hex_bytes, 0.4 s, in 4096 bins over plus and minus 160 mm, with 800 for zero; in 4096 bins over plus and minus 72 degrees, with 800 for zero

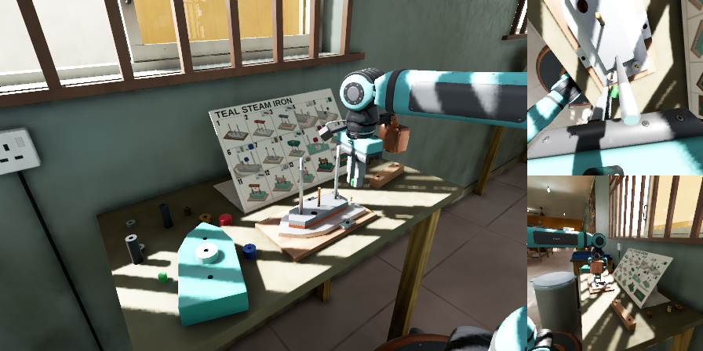R 215 348 655, 1 100 1, -38 -1 92, 15. Camera 448, -2 44 90, 100 5 0

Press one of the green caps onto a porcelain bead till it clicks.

8477DC8DB8017FD7F1FFF
